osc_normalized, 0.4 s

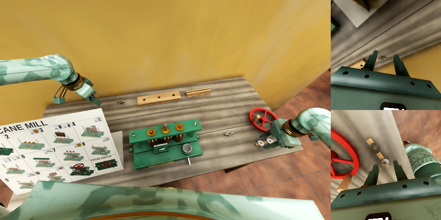R 374 -450 39, -2 18 -98, -100 1 2, 42. L 481 361 150, 13 -7 -99, 49 87 0, 46. Base. Camera 125 4 621, 57 4 -82, 6 -100 0

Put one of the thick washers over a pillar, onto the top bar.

[0.005, 0.010, -0.021, 0.000, 0.000, 0.000, 0.24, 0.001, -0.002, 0.005, 0.000, 0.000, 0.000, 0.17, 0.000, 0.000, 0.000]
